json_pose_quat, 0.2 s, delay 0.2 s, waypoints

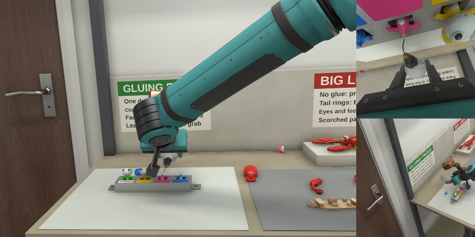R 604 278 860, 77 -28 -58, 34 94 -1, 47. Camera -199 451 1122, 95 -24 -20, -25 -97 -5
{"arm": {"position": [0.604, 0.278, 0.860], "rotation": [0.452, 0.152, 0.875, -0.082], "gripper": 0.047}}

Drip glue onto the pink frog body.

{"arm": {"position": [0.606, 0.278, 0.844], "rotation": [0.374, 0.159, 0.911, -0.066], "gripper": 0.044}}
